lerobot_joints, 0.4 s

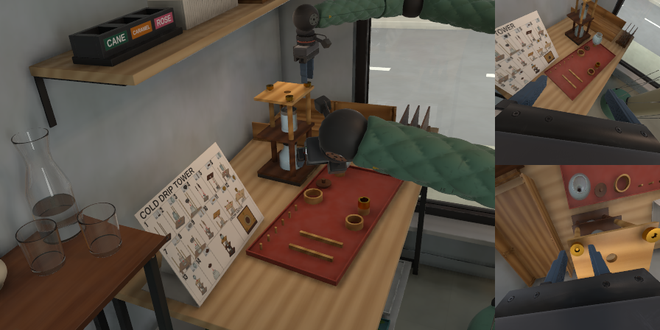R joints 97 43 -91 89 -86 93 65, 873 -250 356, 0 0 -100, 33 94 0, 40. L joints 91 77 -82 95 134 -72 -62, 760 486 431, 17 -75 -64, -97 -22 0, 110. Torso joints 758. Camera 710 1385 927, 21 -85 -49, -98 -20 -9
{"right_j1.pos": 96.8, "right_j2.pos": 43.1, "right_j3.pos": -91.0, "right_j4.pos": 89.0, "right_j5.pos": -85.7, "right_j6.pos": 93.4, "right_j7.pos": 65.4, "right_grip.pos": 37, "left_j1.pos": 91.4, "left_j2.pos": 76.6, "left_j3.pos": -82.5, "left_j4.pos": 94.9, "left_j5.pos": 134.2, "left_j6.pos": -72.3, "left_j7.pos": -62.4, "left_grip.pos": 100, "t1.pos": 757.8}

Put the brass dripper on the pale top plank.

{"right_j1.pos": 96.4, "right_j2.pos": 41.8, "right_j3.pos": -89.8, "right_j4.pos": 93.2, "right_j5.pos": -84.0, "right_j6.pos": 94.5, "right_j7.pos": 58.6, "right_grip.pos": 51, "left_j1.pos": 91.4, "left_j2.pos": 76.5, "left_j3.pos": -82.5, "left_j4.pos": 94.9, "left_j5.pos": 134.2, "left_j6.pos": -72.4, "left_j7.pos": -62.5, "left_grip.pos": 100, "t1.pos": 757.7}
